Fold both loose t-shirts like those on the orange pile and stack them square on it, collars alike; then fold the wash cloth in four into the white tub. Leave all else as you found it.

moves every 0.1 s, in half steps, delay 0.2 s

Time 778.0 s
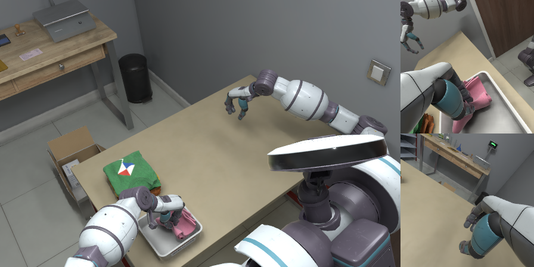C545 R527784567491599495432497573036t522530653i530586654m506586655e652764510 L460806440498600499420498440000t523461654i528441653m506443653e411718324

L481510484498500503500
L481512484
L483512485
L483512485499500502500
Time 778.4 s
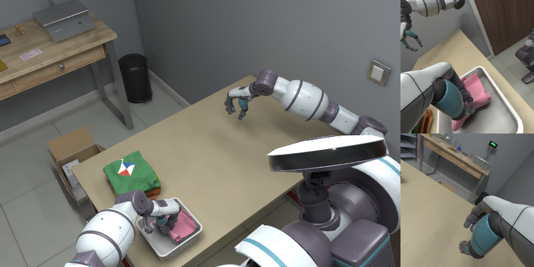C545 R527784567491599495432497573036t522530653i530586654m506586655e652765510 L456808436497600498421496439000t523461654i528441653m506443653e412717320

L483514485498500503500
L485516486496500502500
L485518486496500502500
L485516489
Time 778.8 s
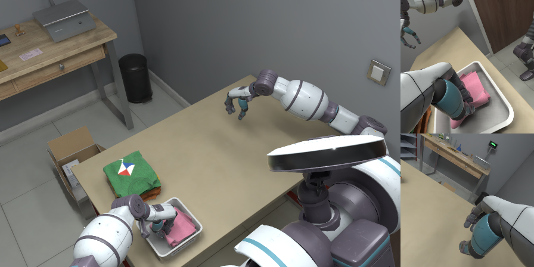C545 R527784567491599495432497573036t522530653i530586654m506586655e652765510 L453811433495600497421494439000t523461654i528441653m506443653e412718318

L489512491499500502500
L493506496499500502500
hold
hold
